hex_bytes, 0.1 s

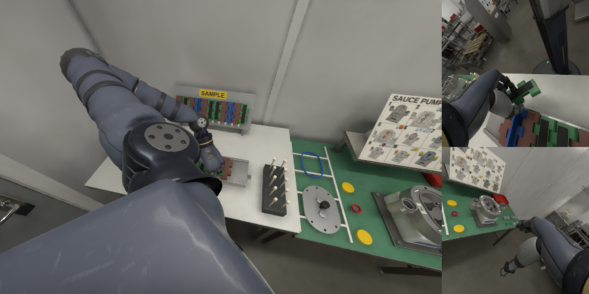R 558 377 -188, 22 97 13, 84 -26 48, 96, tips 15 -12 123, 21 106 124, 4 106 125, -13 107 122, -28 104 102. L -46 558 293, -2 100 -1, -48 0 88, 18, tips 15 -24 124, 15 -71 125, 6 -44 64, -10 -41 57, -21 -40 52. Base. Head 60 52. Camera 680, 0 79 61, 100 0 0

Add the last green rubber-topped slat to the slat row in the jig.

8008008008008008000008008008008008008008008008008008008008008008006FB7BC7F680F81565CF678008008008008008008008008008008008007FB7F37F5800800800800800
